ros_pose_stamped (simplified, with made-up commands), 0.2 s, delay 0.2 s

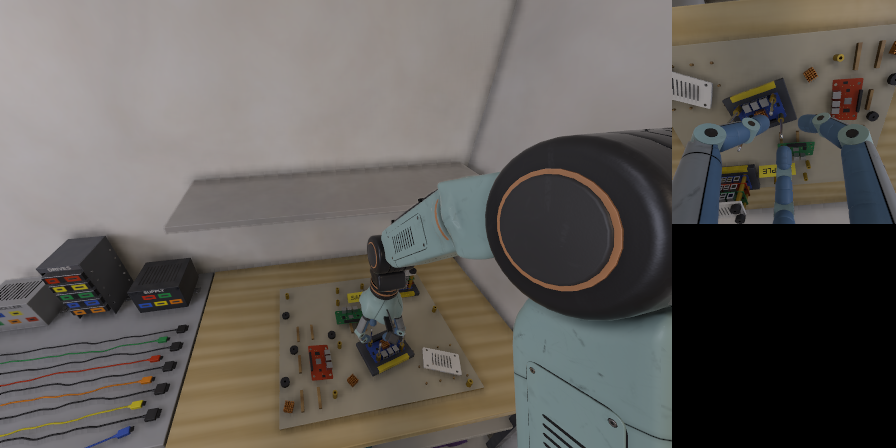R 415 38 159, 1 3 -100, 57 82 3, 36, tips 0 -26 146, 22 13 147, -23 13 146. Base. Camera 56 195 734, 81 -14 -56, -17 -99 0
pose: {position: {x: 0.4146, y: 0.0375, z: 0.1586}, orientation: {x: 0.298, y: 0.954, z: 0.015, w: 0.001}}
gripper: {position: 0.0363}
thumb: {thumb_x: 0.0000, thumb_y: -0.0263, thumb_z: 0.1462}
index: {index_x: 0.0224, index_y: 0.0128, index_z: 0.1466}
middle: {middle_x: -0.0228, middle_y: 0.0131, middle_z: 0.1464}
base: {forward: 0.0000, left: 0.0000, turn_left: 0.000}

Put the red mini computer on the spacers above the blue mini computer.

pose: {position: {x: 0.4249, y: 0.0826, z: 0.1227}, orientation: {x: 0.174, y: 0.983, z: 0.050, w: -0.003}}
gripper: {position: 0.0361}
thumb: {thumb_x: 0.0000, thumb_y: -0.0264, thumb_z: 0.1462}
index: {index_x: 0.0230, index_y: 0.0127, index_z: 0.1465}
middle: {middle_x: -0.0223, middle_y: 0.0132, middle_z: 0.1463}
base: {forward: -0.0001, left: 0.0001, turn_left: 0.000}
